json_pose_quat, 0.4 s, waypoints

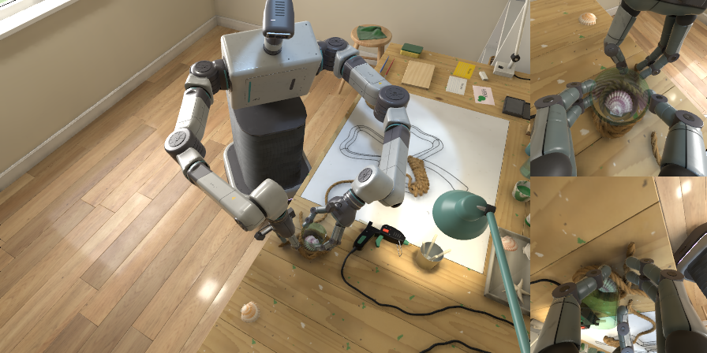R 802 -132 36, 6 23 -97, -94 -31 -14, 20, tips 0 -19 145, 12 18 147, -12 18 147. L 819 -63 62, 12 -72 -68, -99 -17 0, 66, tips 0 43 145, 12 -39 146, -12 -40 147. Camera 1262 -301 945, -62 14 -77, 26 96 -4
{"right": {"position": [0.802, -0.132, 0.036], "rotation": [0.114, -0.809, 0.576, 0.042], "gripper": 0.020, "thumb": [0.000, -0.019, 0.145], "index": [0.012, 0.018, 0.147], "middle": [-0.012, 0.018, 0.147]}, "left": {"position": [0.819, -0.063, 0.062], "rotation": [0.257, 0.702, -0.590, 0.305], "gripper": 0.066, "thumb": [0.000, 0.043, 0.145], "index": [0.012, -0.039, 0.146], "middle": [-0.012, -0.040, 0.147]}}

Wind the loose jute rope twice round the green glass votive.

{"right": {"position": [0.787, -0.137, 0.057], "rotation": [0.105, -0.730, 0.674, 0.043], "gripper": 0.021, "middle": [-0.012, 0.018, 0.146]}, "left": {"position": [0.819, -0.062, 0.062], "gripper": 0.051, "thumb": [0.000, 0.026, 0.143], "index": [0.012, -0.026, 0.145], "middle": [-0.012, -0.026, 0.145]}}
